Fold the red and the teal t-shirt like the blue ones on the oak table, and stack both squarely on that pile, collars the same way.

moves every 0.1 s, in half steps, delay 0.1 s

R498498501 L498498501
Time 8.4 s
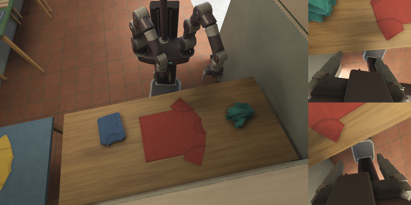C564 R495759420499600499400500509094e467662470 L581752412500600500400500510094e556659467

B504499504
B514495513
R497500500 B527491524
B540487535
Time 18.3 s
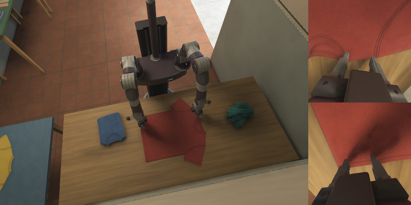C564 R452813352500600500519500402060e450690376 L558813373500600500481500598059e551690398

R496508501 L498508501
R497508502 L498508501
R497508502 L498508501
R498504501
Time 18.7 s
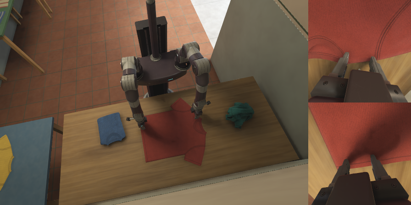C564 R452816352500600500519500402060e450692375 L558816373500600500481500598059e551692397

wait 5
L500498503
hold
hold
hold
R498502501 L498500501
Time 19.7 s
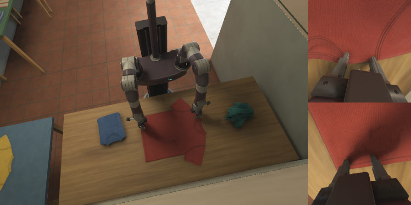C564 R452816352500600500519500402060e450693374 L558816373500600500481500598059e552692397

R498504501 L498504501
hold
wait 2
R500502503 L501500502
L501504502
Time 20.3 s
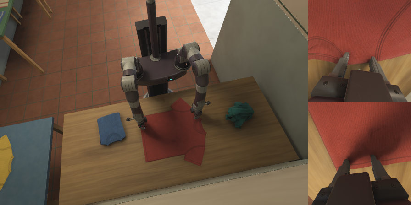C564 R451817352500600500519500402060e450693374 L557817373500600500481500598059e552693396

hold
hold
L498498501
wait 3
L498500501
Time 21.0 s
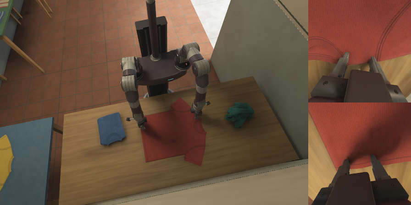C564 R452817352500600500519500402060e450693374 L558817373500600500481500598059e552694396

L498502501
L501502502
hold
hold
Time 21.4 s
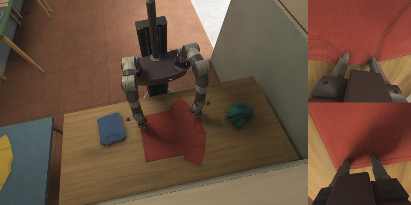C564 R452817352500600500519500402060e450693374 L558818373500600500481500598059e552694396

L498500501
R500502503500500500493 L498500501500500500494
hold
hold
L500500503500500500497
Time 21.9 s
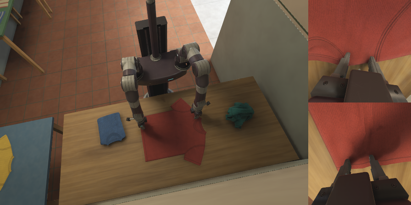C564 R452817352500600500519500402053e450693374 L558818373500600500481500598053e552694396

hold
hold
hold
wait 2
L500500500500500500503
